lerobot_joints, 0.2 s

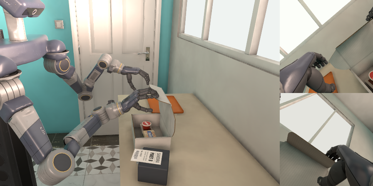R joints 21 45 -88 96 -65 -63 95, 576 37 227, 95 16 -28, 28 4 96, 64, tips 15 7 124, 21 85 125, 4 86 126, -12 88 122, -28 89 109. L joints 64 44 -56 125 27 -78 22, 511 275 222, 47 2 -88, -88 -3 -47, 64, tips 15 -7 125, 21 -87 125, 4 -87 125, -12 -87 122, -28 -90 109. Torso joints 548. Base. Camera 561 -825 599, -5 93 -36, 100 6 2
{"right_j1.pos": 20.5, "right_j2.pos": 45.3, "right_j3.pos": -88.3, "right_j4.pos": 95.6, "right_j5.pos": -65.2, "right_j6.pos": -62.9, "right_j7.pos": 95.2, "right_grip.pos": 66, "right_thumb_x.pos": 14.9, "right_thumb_y.pos": 7.0, "right_thumb_z.pos": 124.5, "right_index_x.pos": 21.0, "right_index_y.pos": 85.4, "right_index_z.pos": 125.2, "right_middle_x.pos": 4.2, "right_middle_y.pos": 85.7, "right_middle_z.pos": 125.6, "right_ring_x.pos": -12.0, "right_ring_y.pos": 87.7, "right_ring_z.pos": 121.6, "right_little_x.pos": -27.7, "right_little_y.pos": 88.9, "right_little_z.pos": 109.0, "left_j1.pos": 64.4, "left_j2.pos": 43.9, "left_j3.pos": -55.7, "left_j4.pos": 125.0, "left_j5.pos": 26.8, "left_j6.pos": -77.8, "left_j7.pos": 22.4, "left_grip.pos": 67, "left_thumb_x.pos": 15.1, "left_thumb_y.pos": -7.3, "left_thumb_z.pos": 124.5, "left_index_x.pos": 21.1, "left_index_y.pos": -86.8, "left_index_z.pos": 125.4, "left_middle_x.pos": 4.0, "left_middle_y.pos": -86.5, "left_middle_z.pos": 125.2, "left_ring_x.pos": -12.3, "left_ring_y.pos": -87.5, "left_ring_z.pos": 121.9, "left_little_x.pos": -27.7, "left_little_y.pos": -89.5, "left_little_z.pos": 108.8, "t1.pos": 548.4, "forward.pos": 0.0, "left.pos": 0.0, "turn_left.pos": 0.0}

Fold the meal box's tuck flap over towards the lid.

{"right_j1.pos": 22.3, "right_j2.pos": 47.1, "right_j3.pos": -83.8, "right_j4.pos": 105.8, "right_j5.pos": -43.8, "right_j6.pos": -64.6, "right_j7.pos": 77.5, "right_grip.pos": 67, "right_thumb_x.pos": 15.0, "right_thumb_y.pos": 7.1, "right_thumb_z.pos": 124.5, "right_index_x.pos": 21.0, "right_index_y.pos": 86.5, "right_index_z.pos": 125.2, "right_middle_x.pos": 4.2, "right_middle_y.pos": 86.8, "right_middle_z.pos": 125.6, "right_ring_x.pos": -12.0, "right_ring_y.pos": 88.5, "right_ring_z.pos": 121.4, "right_little_x.pos": -27.6, "right_little_y.pos": 89.1, "right_little_z.pos": 109.0, "left_j1.pos": 64.5, "left_j2.pos": 43.7, "left_j3.pos": -55.8, "left_j4.pos": 124.5, "left_j5.pos": 26.9, "left_j6.pos": -77.0, "left_j7.pos": 21.9, "left_grip.pos": 67, "left_thumb_x.pos": 15.3, "left_thumb_y.pos": -7.0, "left_thumb_z.pos": 124.5, "left_index_x.pos": 21.1, "left_index_y.pos": -86.8, "left_index_z.pos": 125.4, "left_middle_x.pos": 4.0, "left_middle_y.pos": -86.6, "left_middle_z.pos": 125.2, "left_ring_x.pos": -12.3, "left_ring_y.pos": -87.3, "left_ring_z.pos": 121.9, "left_little_x.pos": -27.7, "left_little_y.pos": -89.6, "left_little_z.pos": 108.8, "t1.pos": 549.3, "forward.pos": 0.0, "left.pos": -0.1, "turn_left.pos": 0.0}
